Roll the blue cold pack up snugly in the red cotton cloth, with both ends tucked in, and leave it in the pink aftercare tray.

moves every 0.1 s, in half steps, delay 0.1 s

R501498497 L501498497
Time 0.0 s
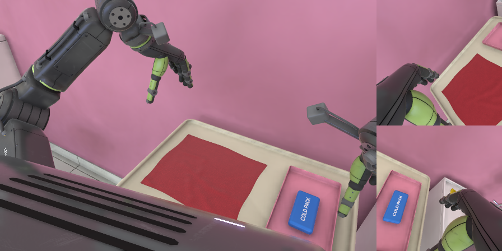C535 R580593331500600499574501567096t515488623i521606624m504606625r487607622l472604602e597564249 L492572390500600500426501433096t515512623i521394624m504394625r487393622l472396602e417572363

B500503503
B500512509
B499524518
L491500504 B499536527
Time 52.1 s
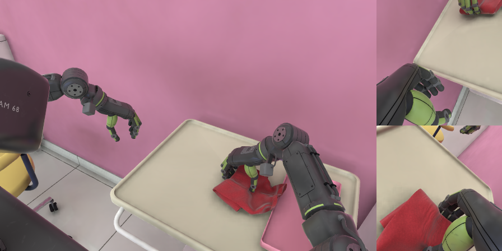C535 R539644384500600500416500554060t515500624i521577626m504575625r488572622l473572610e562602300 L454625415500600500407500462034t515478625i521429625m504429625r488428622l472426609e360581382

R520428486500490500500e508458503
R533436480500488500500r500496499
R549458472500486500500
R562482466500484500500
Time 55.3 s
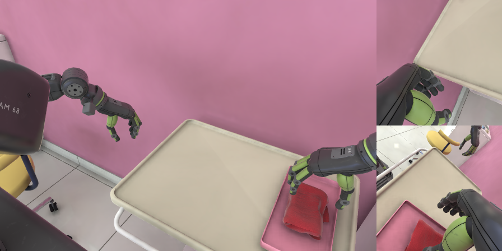C535 R572610344500600500412500547077t515501624i521593626m504593625r487594621l472594607e575587270 L454625415500600500407500462034t515478625i521429625m504429625r488428622l472426609e360581382

R491486486
R497494495500500500500
hold
hold
hold
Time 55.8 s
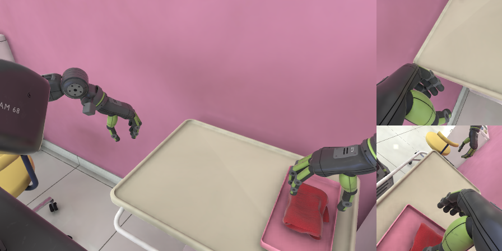C535 R571608341500600500412500548077t515501624i521593626m504593625r487594621l472594607e576587267 L454625415500600500407500462034t515478625i521429625m504429625r488428622l472426609e360581382

hold
R497500499
hold
R498498501
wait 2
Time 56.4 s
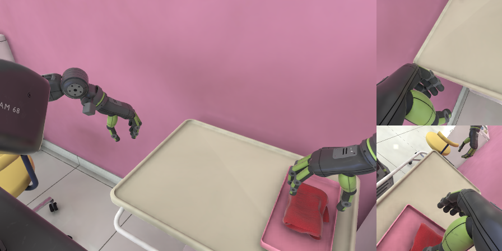C535 R570608341500600500412500548077t515501624i521593626m504593625r487594621l472594607e576587267 L454625415500600500407500462034t515478625i521429625m504429625r488428622l472426609e360581382

hold
hold
hold
hold
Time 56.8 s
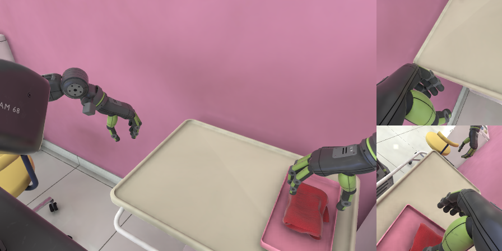C535 R570608342500600500412500548077t515501624i521593626m504593625r487594621l472594607e576587267 L454625415500600500407500462034t515478625i521429625m504429625r488428622l472426609e360581382

hold
hold
hold
hold
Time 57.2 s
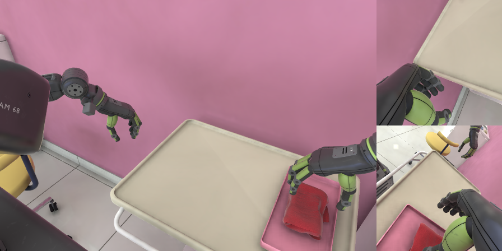C535 R570608342500600500412500548077t515501624i521593626m504593625r487594621l472594607e576587267 L454625415500600500407500462034t515478625i521429625m504429625r488428622l472426609e360581382

done
